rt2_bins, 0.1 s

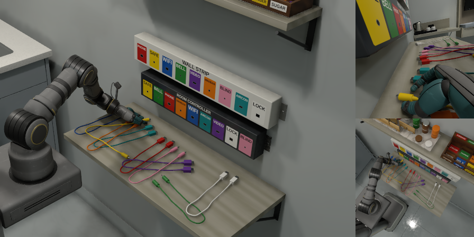R 581 65 12, 78 -26 -57, -31 -95 1, 14, tips 13 21 105, 13 57 105, 5 37 58. Base. Camera -531 -1205 1139, 60 58 -55, 71 -70 3

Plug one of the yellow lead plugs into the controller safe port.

0 128 128 128 128 128 128 214 128 128 128 128 128 128 128 128 130 128 128 128
